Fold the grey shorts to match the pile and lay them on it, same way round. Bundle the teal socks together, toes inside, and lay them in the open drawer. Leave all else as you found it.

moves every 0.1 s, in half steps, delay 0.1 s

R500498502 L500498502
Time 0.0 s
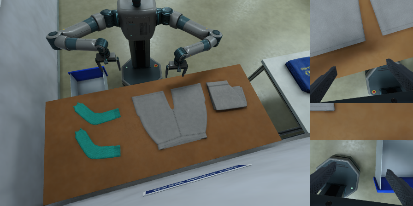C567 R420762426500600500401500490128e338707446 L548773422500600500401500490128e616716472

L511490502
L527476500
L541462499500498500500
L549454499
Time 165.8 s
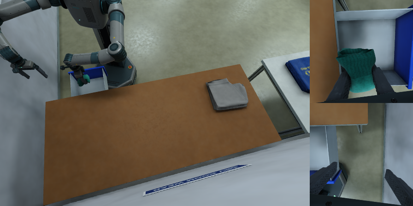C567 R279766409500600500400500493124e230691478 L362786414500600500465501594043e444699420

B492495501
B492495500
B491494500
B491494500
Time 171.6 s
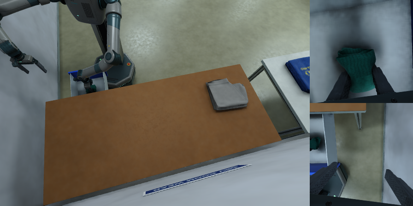C567 R274766420500600500400500492124e225690489 L354849426500600500476500597043e427739439

L502500501500500500527
hold
L502498501500500500516
hold
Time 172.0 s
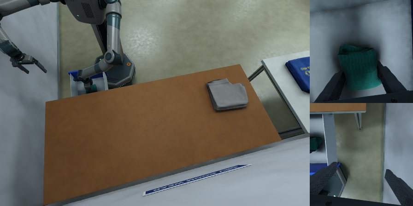C567 R274766420500600500400500492124e225690489 L354849426500600500476500597086e427739439

L502496501500500502516
hold
L500494500500500500514
L500494500
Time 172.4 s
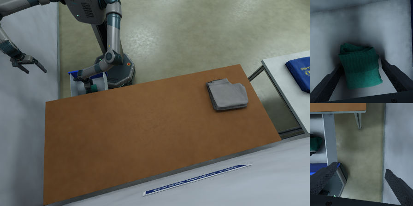C567 R274766420500600500400500492124e225690489 L354849426500600500476500597116e427739439

L500492502500500500508
L502488501
L502482501
L502468501
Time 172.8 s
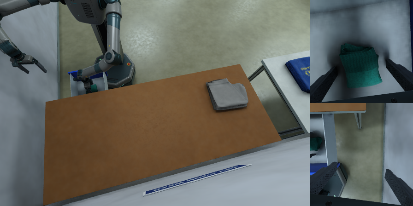C567 R274766420500600500400500492124e225690489 L354847426500600500476500597124e428738438

L500456502e506470488
L500440502
L500428500
L502420501
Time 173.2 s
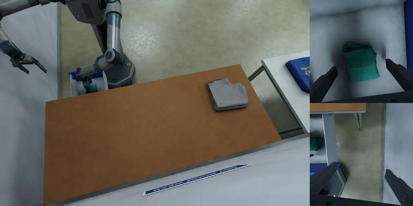C567 R274766420500600500400500492124e225691489 L354839426500600500476500597124e429732436

L502414501
L502412501
L503416503e511448487
L502440501
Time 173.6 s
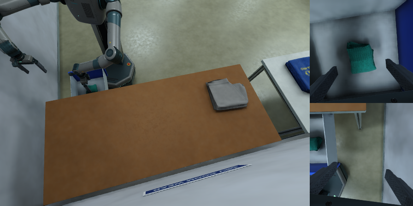C567 R274766420500600500400500492124e225691489 L354823426500600500476500597124e433724434

hold
hold
hold
hold
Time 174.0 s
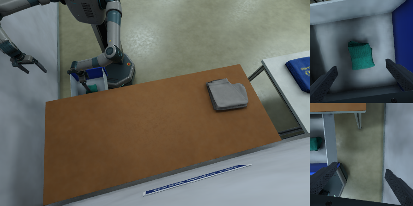C567 R274766420500600500400500492124e225691489 L354821426500600500476500597124e433721433

L502462501
L502426501
L502398501
L503394505500498500504
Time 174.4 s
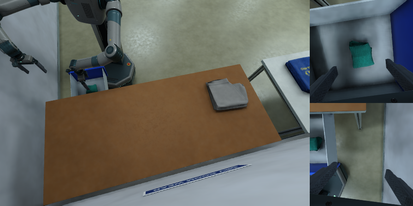C567 R274766420500600500400500492124e225691489 L354812426500600500476500597124e435715432

L508394506e515434493
L515398511
L522402515500496500500
L530408522502494500500
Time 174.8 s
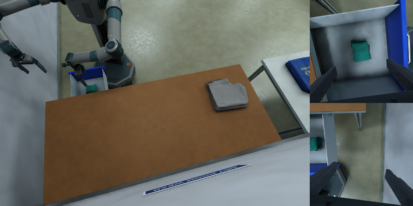C567 R274766420500600500400500492124e225691489 L356792427500600499474500597128e438704431

L537414526502490500500
L542416529500490500500
L545420533500488500500e543448509
L547422534500488500500
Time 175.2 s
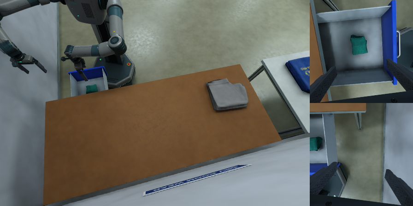C567 R274766420500600500400500492124e225691489 L363779432499600499468500595128e446696432

L549422534502488500500
L549422534502488500500
L549422536501490498500
L547426534501490498500
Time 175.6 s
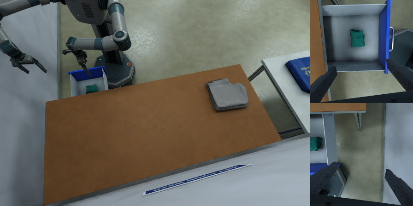C567 R274766420500600500400500492124e225691489 L370767437499600500463500593128e455687435

L532446523
L518472514502496500500
hold
hold
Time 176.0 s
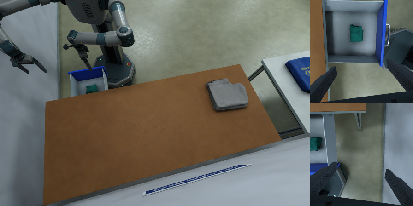C567 R274766420500600500400500492124e225691489 L374761440500600500460500592128e459684436

L502498501
hold
hold
hold
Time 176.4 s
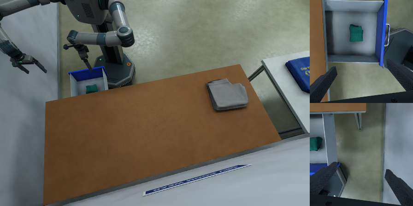C567 R274766420500600500400500492124e225691489 L374761440500600500460500592128e459684437

hold
hold
hold
hold
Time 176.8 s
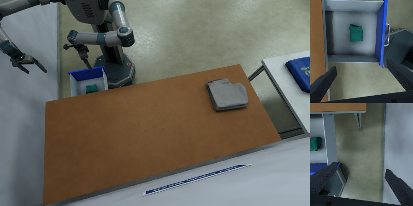C567 R274766420500600500400500492124e225691489 L374761440500600500460500592128e459684437

hold
